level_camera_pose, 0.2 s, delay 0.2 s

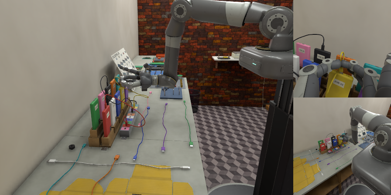R -148 342 1203, -99 -4 -17, -16 -15 98, 0, tips 0 -15 158, 30 126 156, 0 5 161, -30 28 178. Base. Camera 1338, 0 34 94, 100 1 0
R463585551401496483484485598000t500500500i500500500m500500500r500500500 B500500500

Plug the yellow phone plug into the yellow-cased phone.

R462586551402495483484485597000t500507496m500488491
